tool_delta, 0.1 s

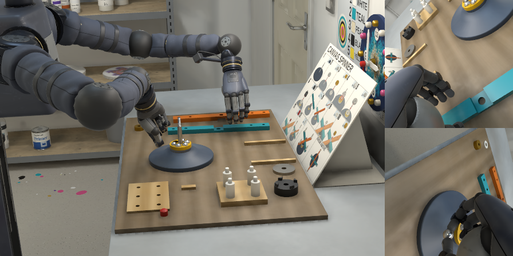R -111 645 1575, 42 90 -12, -21 22 95, 4, tips 18 33 106, 18 59 108, 6 44 64, -10 42 57, -22 41 52. L 90 662 1836, 4 100 0, -2 0 100, 40, tips 15 -19 124, 21 -74 126, 4 -74 125, -12 -75 122, -27 -77 109. Base. Camera 1569, -2 35 94, 100 4 0

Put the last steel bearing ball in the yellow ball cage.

R492513499507494516497t500502499i501496498m500500500r500500500l501499501 L500500500500500500501t500500500i500499500m500500500r500500500l500500500 B500500500
